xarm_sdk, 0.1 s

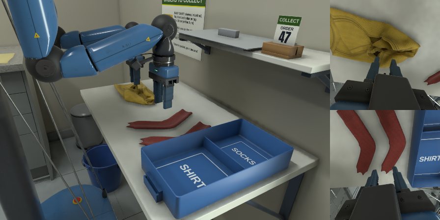R 386 -263 957, 0 0 -100, 12 -99 0, 41. L 433 108 907, 0 1 -100, 1 -100 -1, 31. Base. Camera 73 -860 1257, 43 79 -44, 88 -47 1
right.set_servo_cartesian([386.2, -263.4, 957.2, -179.9, 0.2, 6.9])
right.set_gripper_position(370)
left.set_servo_cartesian([433.2, 108.5, 906.9, -179.6, 0.1, 0.8])
left.set_gripper_position(277)
base.move(0.0, 0.0, 0.0)

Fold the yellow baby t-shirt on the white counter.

left.set_servo_cartesian([433.4, 112.8, 894.4, -179.6, 0.0, 0.2])
base.move(-0.1, -0.1, 0.0)
